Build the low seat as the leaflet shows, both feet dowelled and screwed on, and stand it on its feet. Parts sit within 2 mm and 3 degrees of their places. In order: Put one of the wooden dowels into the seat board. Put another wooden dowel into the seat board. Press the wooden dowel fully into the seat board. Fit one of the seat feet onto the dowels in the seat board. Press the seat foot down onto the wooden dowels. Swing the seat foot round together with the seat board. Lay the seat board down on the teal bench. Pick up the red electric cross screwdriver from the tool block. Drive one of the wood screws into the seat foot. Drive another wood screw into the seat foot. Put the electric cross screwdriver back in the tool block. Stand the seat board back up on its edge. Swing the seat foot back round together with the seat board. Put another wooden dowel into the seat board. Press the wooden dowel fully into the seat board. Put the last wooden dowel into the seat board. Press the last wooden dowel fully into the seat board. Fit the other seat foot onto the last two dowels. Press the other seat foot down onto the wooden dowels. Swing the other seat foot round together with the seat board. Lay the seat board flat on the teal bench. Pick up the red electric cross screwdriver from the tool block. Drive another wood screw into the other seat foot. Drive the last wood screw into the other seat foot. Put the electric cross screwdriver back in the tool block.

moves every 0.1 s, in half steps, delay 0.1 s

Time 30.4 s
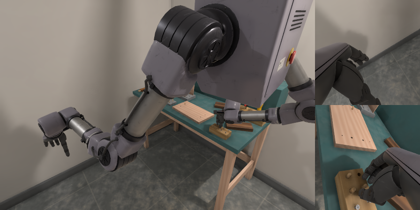C527 R591651463500600500511500599020t515529624i522564626m505564625r489540566l473537559e636574378 L378627396500600500569500428096t515512623i526395624m505394625r484394622l460398603e465580337

Rt500501500i500496500m500498500
Rt500505500i499493500m500495500
Rm500495500
Rt500505500i499493499m500494500
Rt500505500i499493500m500494500
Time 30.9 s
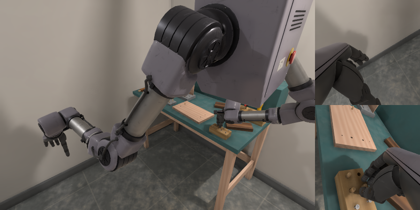C527 R592651462500600500511500599010t515533625i521558626m505559626r489540566l473537559e636574378 L378627396500600500569500428096t515512623i526395624m505394625r484394622l460398603e465580337

Rt500505500i499494500m500494500
Rt500505500m500494500
Rt500501500i500496499m500499500
Rt501506498i500495498m500498498r500500499l500500499
R500500500t501507497r500500497l500500497
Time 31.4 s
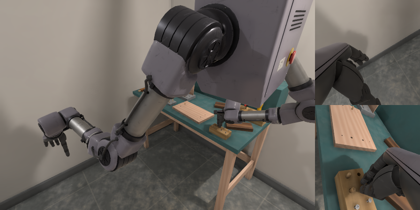C527 R592651462500600500511500599001t515537625i521552626m505553626r489540566l473537559e636574378 L378627396500600500569500428096t515512623i526395624m505394625r484394622l460398603e465580337

Rt501508497i500495498m500496498
Rt500506499i500497500r500500497
Rt500505499r500500497l500501498
hold
Rr500501498
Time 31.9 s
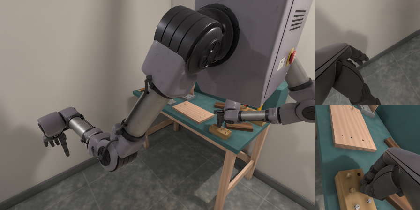C527 R592651462500600500511500599000t515538625i521550625m505553625r489540562l473538556e636574378 L378627396500600500569500428096t515512623i526395624m505394625r484394622l460398603e465580337

hold
hold
hold
hold
hold
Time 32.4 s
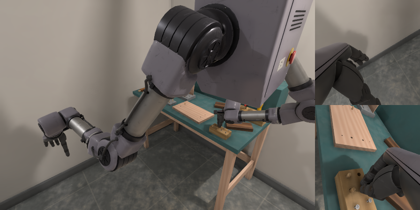C527 R592651462500600500511500599000t515537625i521549625m505553625r488541560l473538555e636574378 L378627396500600500569500428096t515512623i526395624m505394625r484394622l460398603e465580337

hold
hold
hold
hold
hold
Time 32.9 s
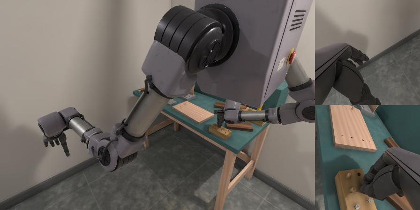C527 R592651462500600500511500599000t515537625i521549625m505553625r488541560l473538555e636574378 L378627396500600500569500428096t515512623i526395624m505394625r484394622l460398603e465580337

hold
R500494500
R500486500
R500480500t501507498
R500476500
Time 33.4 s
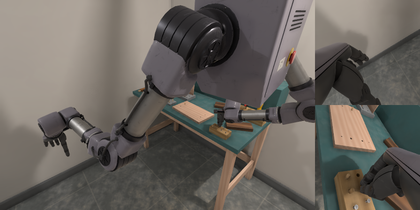C527 R592649462500600500511500599000t514537625i521549625m505553625r488541560l473538555e636573377 L378627396500600500569500428096t515512623i526395624m505394625r484394622l460398603e465580337

R500472500
R498468501
R494464507
R488466521501498497500
R470478549502496499500
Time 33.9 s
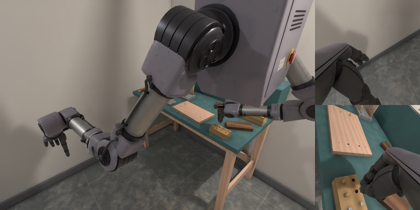C527 R591641463500600500511500599000t515538625i521549625m505553625r488541560l473538555e638572377 L379627396500600500569500428096t515512623i526395624m505394625r484394622l460398603e464580337

R452494577502494499500
R443504592503492501500
R440504596503492501500
R444504589502492499500
R443504592504492498500t501507498m500496498
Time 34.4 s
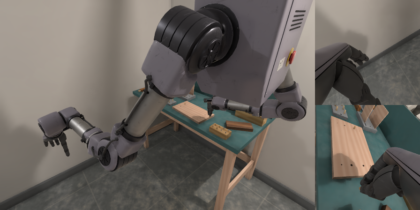C527 R580640481500600501506499600000t515538625i521549625m505553625r488541560l473538555e631582393 L378627396500600500569500428096t515512623i526395624m505394625r484394622l460398603e465580337

R441504593504492500500t501508498r500500499l500500499
R443504592504492500500
R445504591503492501500
R443504592503492501500
R445504591504494500500
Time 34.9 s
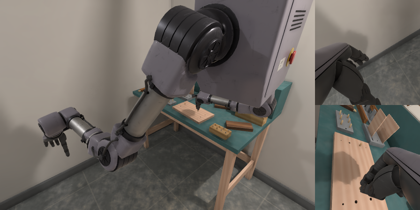C527 R564641507500600504498496600000t515538625i521549625m505553626r488541559l473538554e616590414 L378627396500600500569500428096t515512623i526395624m505394625r484394622l460398603e465580337

R444504589504494500500
R442504590504492500500
R441504593503492501500
R443504592503492501500
R444506589504492500500
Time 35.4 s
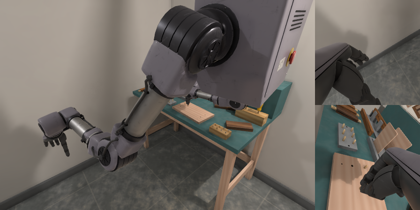C527 R550643531499600506491494599000t515538625i521549625m505553626r488541559l473538554e597590433 L378627396500600500569500428096t515512623i526395624m505394625r484394622l460398603e465580337

R447514581504492500500
R455522569504494500500
R475530540
R491534515
R501526497500500500500
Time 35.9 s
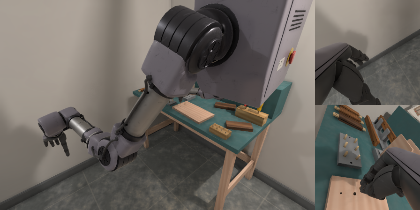C527 R539647548499600508486492599000t515538625i521549625m505553626r488541559l473538554e579583449 L378627396500600500569500428096t515512623i526395624m505394625r484394622l460398603e465580337

Rt501507498
Rt501506498
hold
Rr500500501
Rl500500501
R500502500499500498500
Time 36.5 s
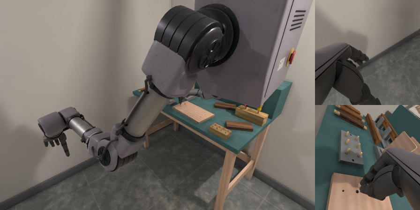C527 R539650548499600508486492599000t515538625i521549625m505553625r488541560l473538554e578582449 L379627396500600500569500428096t515512623i526395624m505394625r484394622l460398603e465580337

R499504498500500496500
R497506497499500494500
R496508495498500492500
R498508496499500494500
R499508498500500496500
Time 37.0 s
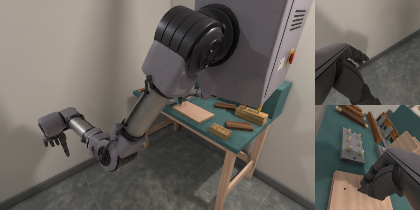C527 R539651547504600507486493599000t515538625i521549625m505553625r488541560l473538555e576582450 L378627396500600500569500428096t515512623i526395624m505394625r484394622l460398603e465580337

R500506500
R500506500
R500506500
R502508499
hold
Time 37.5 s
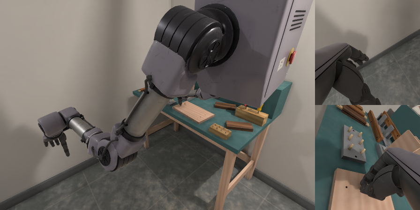C527 R539653547505600507486493599000t515538625i521549625m505553626r488541560l473538555e575581450 L379627396500600500569500428096t515512623i526395624m505394625r484394622l460398603e464580337

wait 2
Rt500503499m500498499
Rt500499500i500501500m500499500
Rm500501500
hold
Rt500499500i500503501m500502500
hold
Rt500496500i501509501m500505500
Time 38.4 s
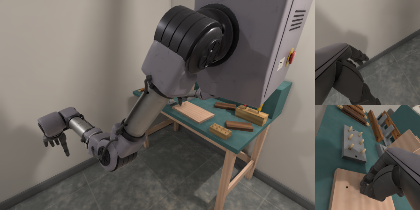C527 R539653547505600507486493599000t515536625i520547625m505555626r488541560l473538555e575581450 L378627396500600500569500428096t515512623i526395624m505394625r484394622l460398603e465580337

Rt500493499i501516500m500509499r500499503l500499502
Rt500492500i502521499m500510499r500499504l500499503
Rt500495500m500506500r500499504l500499504
R498500501t500499500i500505500m500501500r500500503
Ri500497501
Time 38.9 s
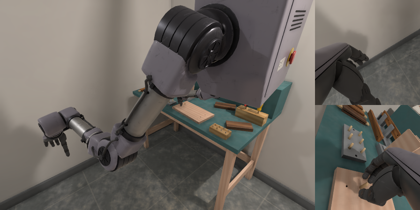C527 R539653547505600507486493599023t514528625i522568625m505565625r489540564l473537558e575581450 L379627396500600500569500428096t515512623i526395624m505394625r484394622l460398603e465580337

Rm500499500
Ri500497500
hold
hold
R500494500
R500486500
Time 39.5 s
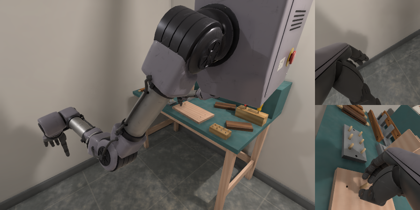C527 R539653547505600507486493599021t515529624i522565625m505564625r489540566l473537559e575581450 L378627396500600500569500428096t515512623i526395624m505394625r484394622l460398603e465580337

R500480500
R501478497
R505482496496500502500
R509492491495500504500
R517500488494500505500
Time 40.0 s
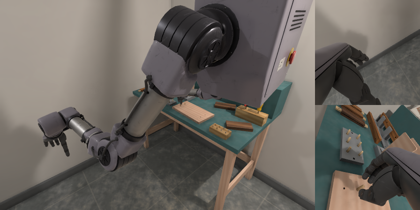C527 R539649546504600507486494599021t515529624i522565625m505564625r489540566l473537559e577582449 L378627396500600500569500428096t515512623i526395624m505394625r484394622l460398603e465580337

R517504484492500506500
R512502488492500506500
hold
R502500499
hold
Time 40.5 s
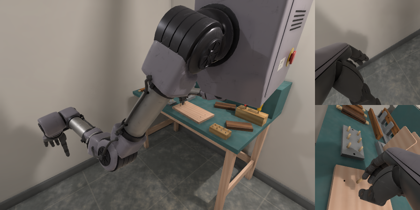C527 R542649543500600501486499599021t515529624i522565625m505564625r489540566l473537559e582584448 L379627396500600500569500428096t515512623i526395624m505394625r484394622l460398603e464580337

hold
hold
R499502498
R500506496
R500508496
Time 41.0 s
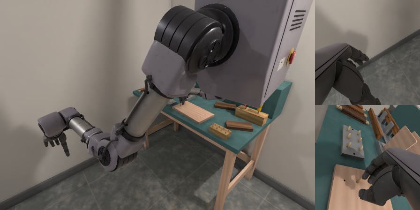C527 R542650543500600501486499599021t515529624i522565625m505564625r489540566l473537559e582584447 L378627396500600500569500428096t515512623i526395624m505394625r484394622l460398603e465580337

R501510497
R501514497500500500500
R500514496
R502516495i500501501
R501520493
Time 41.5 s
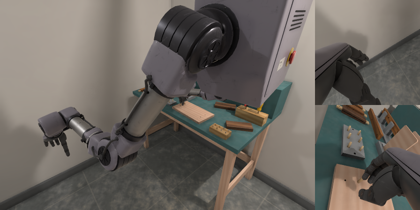C527 R542651543499600502486498599020t515529624i522563624m505564625r489540566l473537559e582584447 L379627396500600500569500428096t515512623i526395624m505394625r484394622l460398603e465580337

R503522492
R502524490i500503502
R504526489i500504502
R503528488i500506502
R502530486
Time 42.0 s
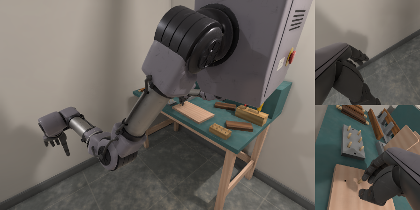C527 R542652544499600503486496599018t515529624i522560624m505564625r489540566l473537559e581584447 L378627396500600500569500428096t515512623i526395624m505394625r484394622l460398603e465580337

R504532485i501508502
Ri501509503
Ri501511503
Ri501512503
Ri501513503
Ri501513503
R504520485i501514504
